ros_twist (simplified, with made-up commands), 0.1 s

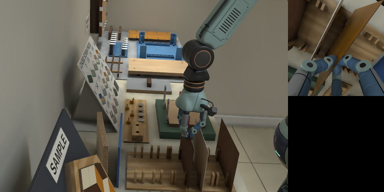R 422 152 136, -1 0 -100, 99 15 -1, 0, tips 0 -6 147, 5 5 146, -6 5 146. Base. Camera 473 1139 671, 9 -91 -40, -99 -12 7

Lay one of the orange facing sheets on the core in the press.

twist: {linear: {x: 0.002, y: 0.001, z: 0.138}, angular: {x: 0.00, y: 0.00, z: 0.00}}
gripper: {position: 0.010}
thumb: {thumb_x: 0.000, thumb_y: 0.000, thumb_z: 0.000}
index: {index_x: 0.000, index_y: 0.000, index_z: 0.000}
middle: {middle_x: 0.000, middle_y: 0.000, middle_z: 0.000}
cmd_vel: {linear: {x: 0.000, y: 0.000}, angular: {z: 0.00}}
